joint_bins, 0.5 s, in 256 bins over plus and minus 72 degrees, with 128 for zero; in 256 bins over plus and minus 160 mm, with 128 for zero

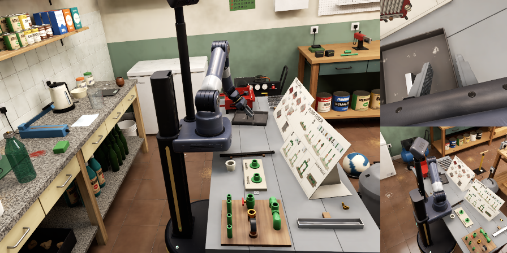R joints -77 63 85 122 -49 133, 306 424 82, 63 -14 -76, -19 -98 2, 40. Torso joints 586. Base. Camera 191 -1397 914, -15 88 -44, 99 12 -10

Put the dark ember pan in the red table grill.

124 135 107 139 118 116 94 128 128 128 128
